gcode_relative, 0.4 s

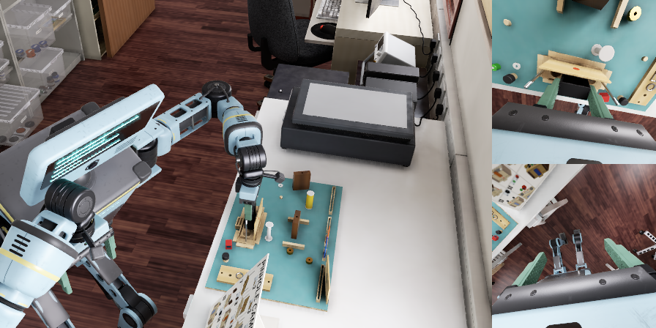R 340 -133 333, 0 0 -100, 0 -100 0, 110. L 352 428 85, 0 0 -100, 43 -90 0, 51. Base. Camera 1047 -508 1257, -46 61 -65, 79 62 1

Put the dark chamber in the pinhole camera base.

T2 G91 G1 X0.2 Y0.6 Z-3.1 A0.0 B0.0 C0.0 S45.4
